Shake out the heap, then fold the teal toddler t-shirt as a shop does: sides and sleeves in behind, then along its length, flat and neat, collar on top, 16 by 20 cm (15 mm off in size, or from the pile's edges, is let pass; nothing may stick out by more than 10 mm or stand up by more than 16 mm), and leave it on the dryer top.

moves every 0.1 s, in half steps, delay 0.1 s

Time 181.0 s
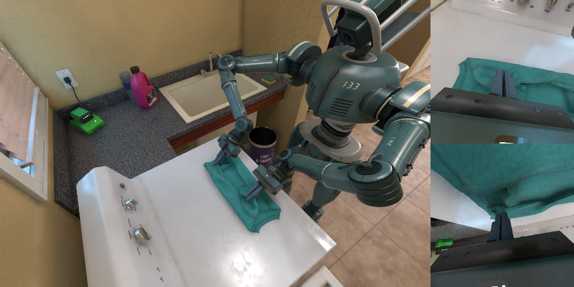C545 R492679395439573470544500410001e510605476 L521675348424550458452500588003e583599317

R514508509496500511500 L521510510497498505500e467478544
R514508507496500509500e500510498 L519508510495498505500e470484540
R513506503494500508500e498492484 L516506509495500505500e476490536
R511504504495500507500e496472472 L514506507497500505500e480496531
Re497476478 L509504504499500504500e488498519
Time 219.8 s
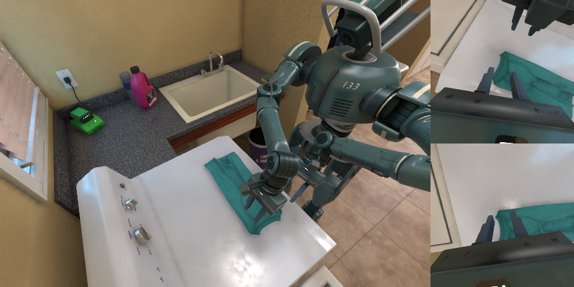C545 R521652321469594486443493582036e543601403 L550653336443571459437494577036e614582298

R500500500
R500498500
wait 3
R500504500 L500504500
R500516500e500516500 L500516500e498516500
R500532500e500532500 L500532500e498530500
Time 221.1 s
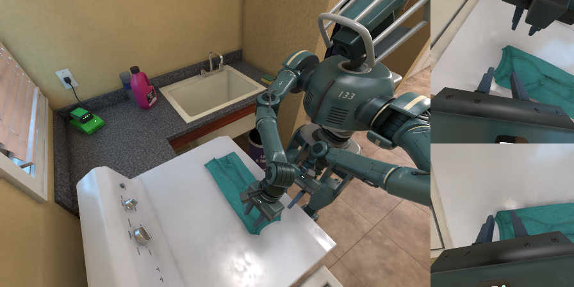C545 R521665321469594486443493582036e543614403 L550666336443571459437494577036e613596298

R500538500e500540500 L500538500e500540500
R500536500e500538500 L500536500e500536500
R500530500e500532500 L500530500e502532502
R500516500e500522500 L500516500e504520501
Le504508501
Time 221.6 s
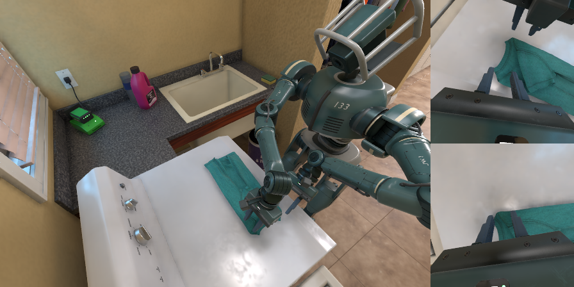C545 R521675321469594486443493582036e543623403 L550676336443571459437494577036e614605298

hold
hold
hold
hold
B500503500
B500510500
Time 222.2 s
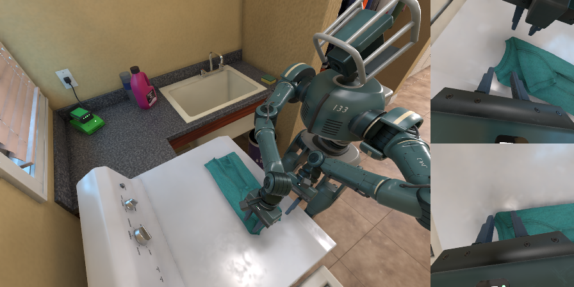C545 R521674321469594486443493582036e544623403 L550676336443571459437494577036e614605297

B500517500
B500518500
B500512500
hold
hold
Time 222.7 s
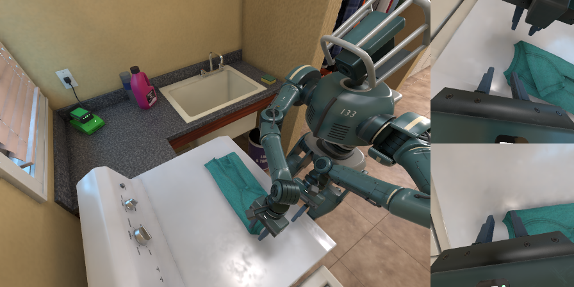C545 R525675314469594486443493582036e547623397 L554676329443571459437493577036e617605292

hold
hold
hold
hold
R498504502 L498504502
R498508502 L497506505
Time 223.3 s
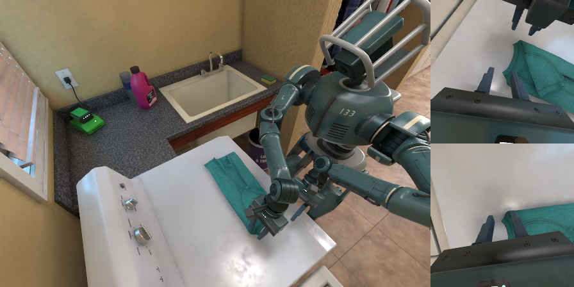C545 R525675315469594486443493582036e546623398 L554676330443571459437494577036e617605292

R497512503500502502500 L495510507500500502500
R497514505 L494510510
R499516504 L494512510500500502500
R497516507500502502500 L492512512
R497518507 L492514512
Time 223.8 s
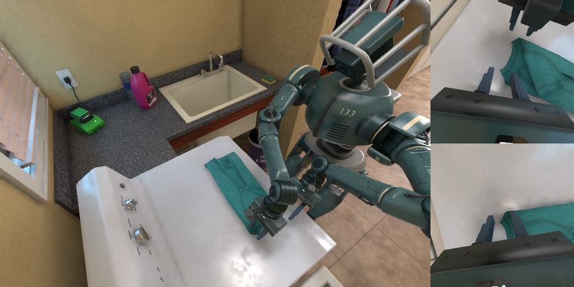C545 R524678316468594487444492583036e545625399 L552678332442570459437492577036e613607293

R497518505 L492512510500500502500
R497516505498502500500 L494512510
R497514505498502502500 L496512509498502502500
R497512505500502502500 L495510507
R497510503 L495508505500500502500
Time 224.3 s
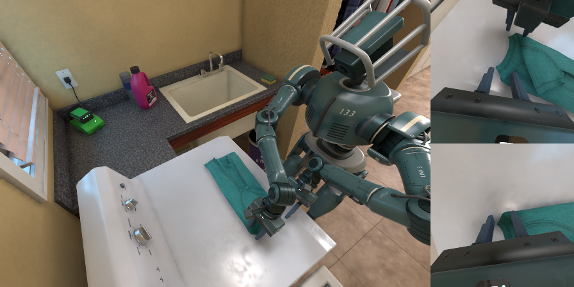C545 R523683318466593487445492583036e544627400 L551682335440569460438492578036e608610295

hold
hold
L500500502
hold
hold
R500504500 L502504500
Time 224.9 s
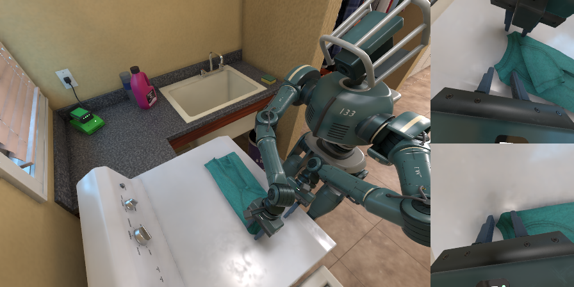C545 R523683318466593487446492584036e544628400 L550682336440569460438491578036e608611295

R500508500 L504508501
R498508500 L502508502
R498506500 L500506500
R498506498 L498504498
R498506498 L497504497
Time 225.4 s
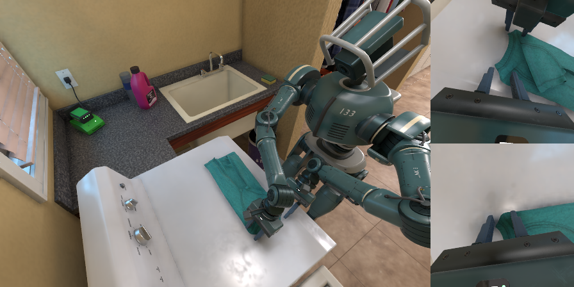C545 R523685318466593487446492584036e544629400 L550684336440569460438491578036e607612295

hold
R498506500500500500494 L500504498500500498494
L498504500
R497504503500500500492 L496504501500500500491
R497504505 L494506501
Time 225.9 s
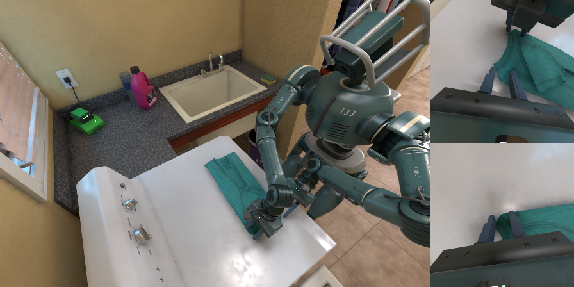C545 R522685318465593487446491584025e544629400 L550684336439569460438491578025e607612295

R497506503500500500493 L496506501500500498495
R495506503 L497504503
R497506503500500500495 L497506503500500498492
R497504505 L497506503
R497506505500500498496 L497506503502500498497
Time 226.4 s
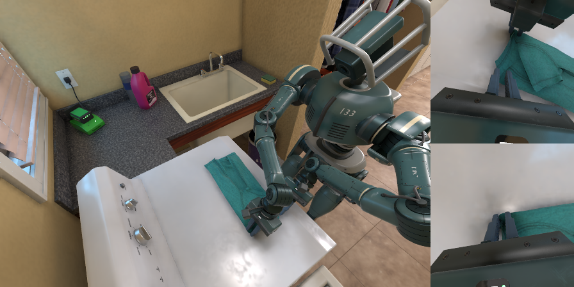C545 R522685319465593487446491584013e542629401 L549684337439568459438491578012e606612296

R495506505 L497506503
R495506505502500500497 L497506503502500498496
L495506503
R497506503 L497506503
R497506505 L497506503
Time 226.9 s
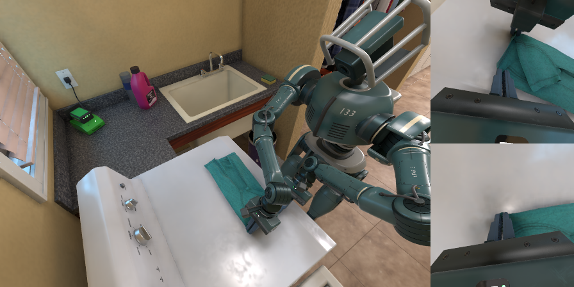C545 R521685320465593487446491584005e541628402 L548683338440569460438491578004e605612297

hold
hold
R498506500
hold
L498508500
hold
L500506500
R498506500
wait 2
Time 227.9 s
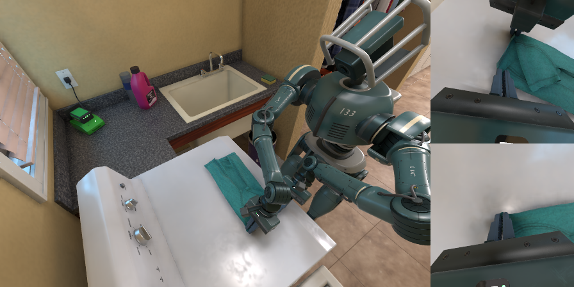C545 R521685321465593487446491584005e541628402 L547683338440569460438491578004e604612297

R498498500500500498500 L500500500500500498500
R496490501497500497500 L500494500499500496500
R497484503497500497495 L498488502
R499478504497500497500 L498482502499502496495
R499476504495500497500 L498478502
R497474505495502497500 L497476505498502498500
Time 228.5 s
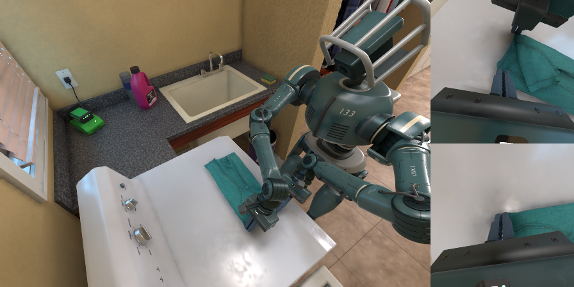C545 R520681321468593485446495584004e537626405 L547680338441570460438493578002e605610297

R495474507497502497500 L495476507498502498500
R495472507497500497500 L495476507498502498500
R494470510497500497500 L495474507498502498500e497476507
R494470512495502497500 L494472510498502498500
R493470514495502497500 L493474514499502496500
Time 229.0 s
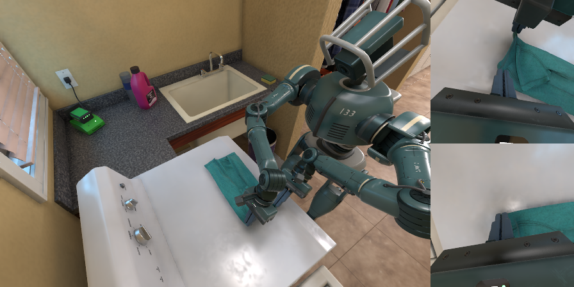C545 R519673323470594482447499585002e533623409 L546673340441570459440496580002e604604299

R491468516497502497500 L491474514497504497500
R490468519497502497500 L491472516
R490468519495500497500 L492472518498502498500
R488468521495500497500 L488472521497502497500
R485468526495502495500 L488472521497504497500
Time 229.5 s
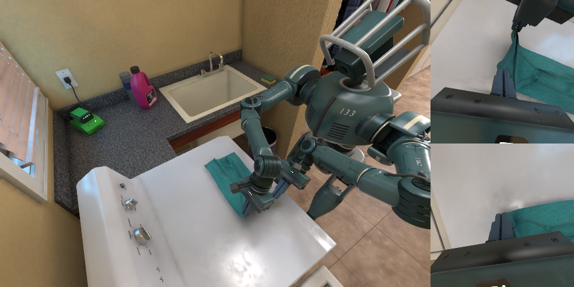C545 R517665328473594479448504585002e528619415 L544666345442570459442499581002e601600302

R486470528495502495500 L487472524e488476519
R486470528495500495500 L485474526498502498500
R484472530495500497500 L484476528497504497500
R483472533495502497500 L484476528497504497500
R483474535495502495500 L484478530
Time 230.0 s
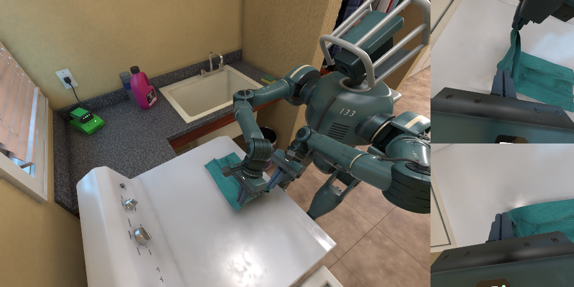C545 R513657336476594475448510585002e522616425 L540659352442571460444502583002e597595308

R481476535495502495500 L485480532498502498500
R480480537495502495500 L483480533495504497500
R480482539 L481482535497504497500
R480484539497500497500 L481486535498504498500
R478486540495500495500 L481488535498504498500
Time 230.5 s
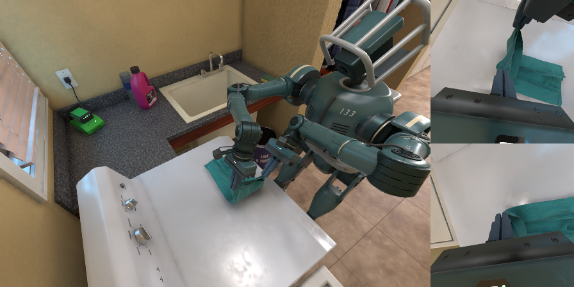C545 R508651346479593471450515585002e517615437 L536654361443571459446505584002e591592316

R479490542495502495500 L480490537497504497500e478490538
R479492542495502495500 L480494537497504497500e477490542
R479494542495500495500 L482496537
R479498542495500495500 L482498537498504498500
R478502540495502497500 L480502537495504497500
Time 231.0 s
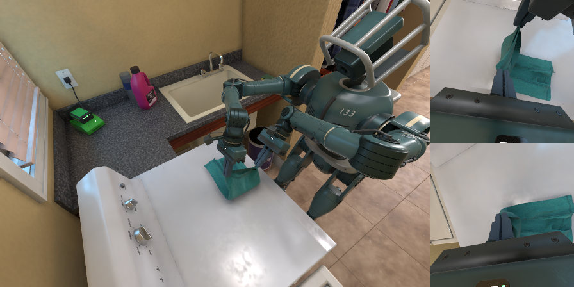C545 R502648358483593466451522585002e514617450 L531652371443572459449508586002e585591326

R478504540495502497500 L480504537
R478508540495502495500 L482506537498504498500
R480510539495500495500 L483510535497504497500
R482512537495500497500 L483512533497504497500
R482514537495502497500 L483514533498504498500
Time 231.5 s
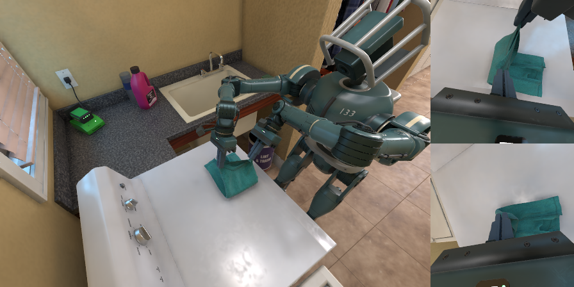C545 R497650368485591462453527584002e512621462 L526653381444572459452513587002e579593336

R481518535495502495500 L482516531498504498500
R481520533495500495500 L484516530498502498500
R484522530495500497500 L486518528498502498500
R486524530495502497500 L487520525498504498500
R486524528495502497500 L489522525498504498500
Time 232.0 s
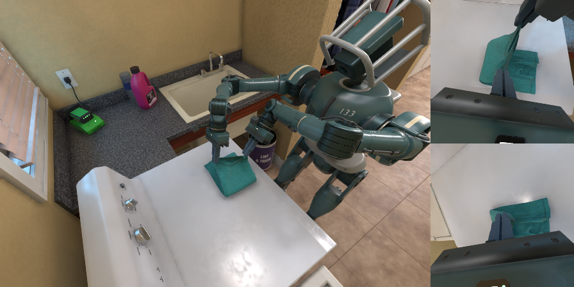C545 R492655377488590458455533583002e513626473 L522658389444572459455515588002e575596344

R487526525495500497500 L489524523495504497500
R489528523495500497500 L488524521
R488528521495502495500 L490524519498502498500
R490528519495500497500 L491524516498502498500
R491528516495500497500 L493526514498504498500
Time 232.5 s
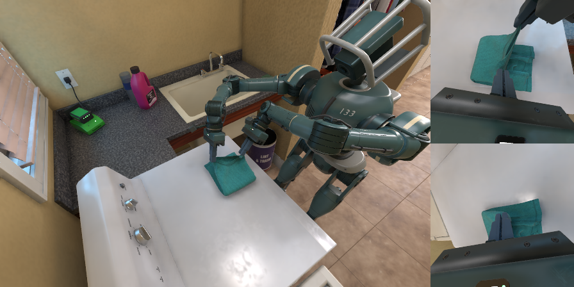C545 R489662384491588454457538582002e515630480 L519664395444571458457519588002e572600351

R493528514495502497500 L495526513498504498500
R495528513495502497500 L494524512498502498500
R494528512495500497500 L496524511498502498500
R494526510495500497500 L496524509498502498500
R495526507 L497522505498502498500
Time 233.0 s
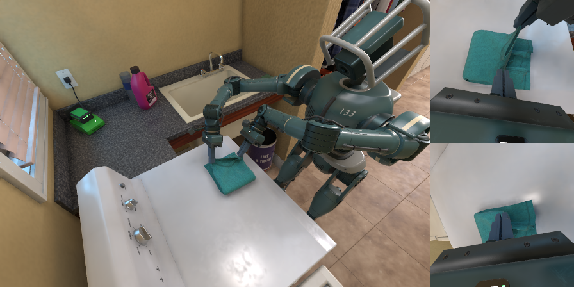C545 R487670387493586450458543580002e517634485 L517671398444571458459521589002e570605355

R497524507498500498500 L499522504498502498500
R499524504495500497500 L499520504498502498500
R498522502 L498518502498502498500e496518501
R498520502498502498500 L498518502500502498500e495524497
R500516500498502498500 L500516500500502498500e495524497
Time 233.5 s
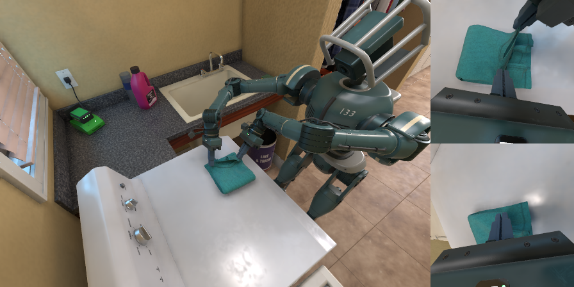C545 R486676389494585448460546579002e518637487 L517677399444571457461524589002e569609357

R500510500498500498500 L500508500
hold
hold
hold
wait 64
R500500500500500500510 L500500500500500498510
